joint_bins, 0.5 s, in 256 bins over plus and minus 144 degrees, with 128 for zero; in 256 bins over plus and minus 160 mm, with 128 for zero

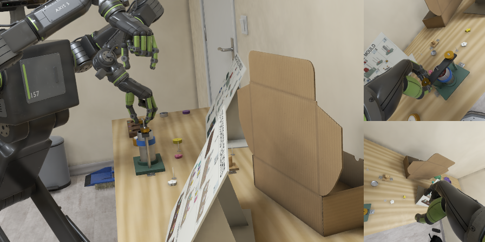R joints 108 18 -75 73 73 -91 38, 583 -59 351, -1 -10 -99, 97 22 -3, 39, tips 15 10 125, 15 83 125, 6 44 74, -10 41 66, -22 39 59. L joints 123 27 -122 130 71 -81 129, 406 118 140, 0 -1 -100, -90 -43 0, 17, tips 20 -31 124, 25 -62 125, 6 -63 125, -10 -43 56, -22 -41 51. Torso joints 390. Base. Camera 1442 -1027 525, -59 77 -25, 81 58 -10

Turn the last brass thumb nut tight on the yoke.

128 128 128 128 128 128 128 104 128 128 128 128 128 128 128 128 128 128 128 128 128 128 128 128 127 128 127 129 127 129 3 126 128 128 128 127 129 128 128 128 128 128 128 128 128 128 128 128 128 128
